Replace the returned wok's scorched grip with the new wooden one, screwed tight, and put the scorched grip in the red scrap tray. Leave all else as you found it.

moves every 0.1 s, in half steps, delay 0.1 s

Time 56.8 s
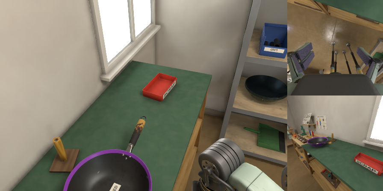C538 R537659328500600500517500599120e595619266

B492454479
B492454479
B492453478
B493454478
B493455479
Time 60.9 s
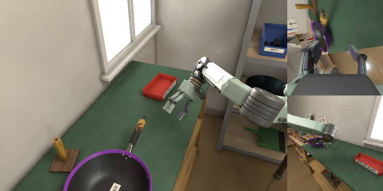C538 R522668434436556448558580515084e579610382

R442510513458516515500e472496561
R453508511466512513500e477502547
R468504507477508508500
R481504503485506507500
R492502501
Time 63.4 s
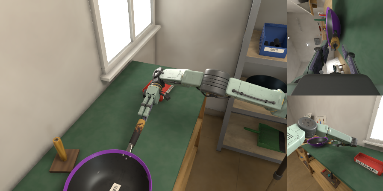C538 R492678441463529412510596527041e562624427

R497502491
R498500496
hold
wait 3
R501500498500500497460
R500500497502500501500
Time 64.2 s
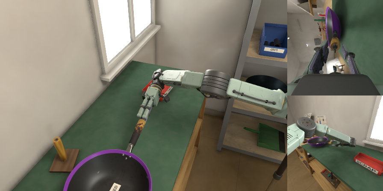C538 R492678439463529412511596527041e562624426

R500500497509494519500
R500500500519486543500
R500500500530476569500
R500500500537470587500
R500500500541466599500
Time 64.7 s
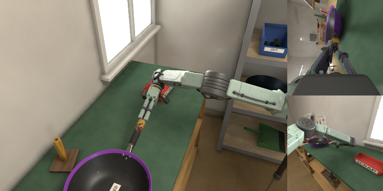C538 R492678439463530412474588540009e561626424

R500500500542466600500
R500500500542466600500e498506496
R500500500544466601500e500498500
R500500500544466601500e500496503
R500500500543466603500
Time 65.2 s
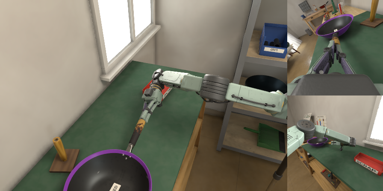C538 R492678439463530412411515543003e561627423

R500500500542466600500e499502502
R500500500542464600500e500500503
R500500500541466599500e501498506
R500500500540466596530e500500503
R500500500535470583500
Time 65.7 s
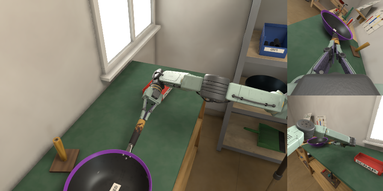C538 R492678439462530412430428506003e561627423

R500500500523478558500e502500501
R500500500505494513500
R500498500486510471500
R500500500470524431500
R502502501460532407500
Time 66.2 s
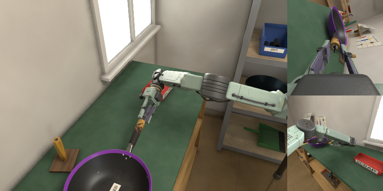C538 R492678439463529412444417496036e561626424

R502500501457534397500
R500500500456534396500
R500500500456534396500
R500500500457536394500
R500500500457534397500
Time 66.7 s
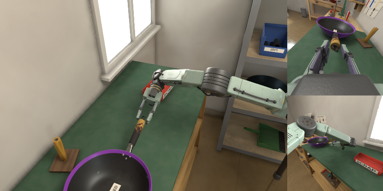C538 R492678439463529412408499538036e563621428

R500500500457534397500
R499500502457534397500e500502497
R500498500457536394500e497506491
R500500497456536396500
R500500500457536397464
